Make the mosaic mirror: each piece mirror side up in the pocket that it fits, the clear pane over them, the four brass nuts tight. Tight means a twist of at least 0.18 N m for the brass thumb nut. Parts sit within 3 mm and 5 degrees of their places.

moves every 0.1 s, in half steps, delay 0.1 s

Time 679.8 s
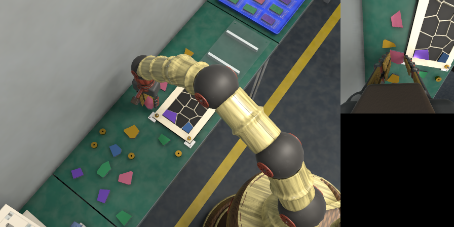C567 R468861413499600501591501458042e523720358

R620498485500506498500
R620498485500506498500
R618498488500506498500
R614502487500506498500
R596508489
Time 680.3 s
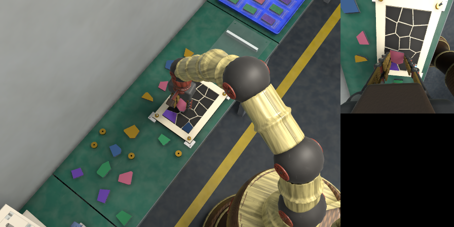C567 R500861410499600500588501452042e540710357

R574512492501504498500
R550512494
R530506495500502498500
R513500495
R505498497
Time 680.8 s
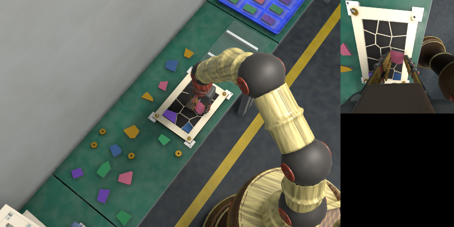C567 R518865409500600500586500449042e548708358

hold
hold
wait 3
R501502498
R500506500
R500510500
